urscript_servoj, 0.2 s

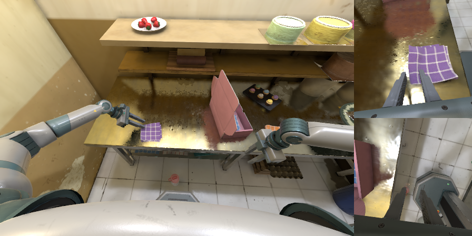R joints 81 74 -116 135 65 -62 -29, 362 -343 126, 0 12 -99, -100 -9 -1, 37. L joints 40 52 -64 86 -80 50 -67, 585 254 35, 12 -63 -77, -98 -19 0, 34. Torso joints 866. Base. Head 3 54. Camera 127 3 761, 58 3 -81, 5 -100 0
servoj([1.4079, 1.2941, -2.0202, 2.3550, 1.1344, -1.0836, -0.5121]) # right
rq_move(182) # right
servoj([0.6946, 0.9019, -1.1162, 1.4962, -1.4000, 0.8770, -1.1707]) # left
rq_move(187) # left
set_torso([0.866])
set_base([0.000, 0.000, 0.0000])
set_head([0.0499, 0.9482])

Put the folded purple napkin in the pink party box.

servoj([1.3642, 1.2418, -2.0119, 2.3945, 1.0889, -1.0395, -0.3785]) # right
servoj([0.6836, 0.8806, -1.1181, 1.4631, -1.4009, 0.8678, -1.1927]) # left
set_base([0.000, 0.000, 0.0001])
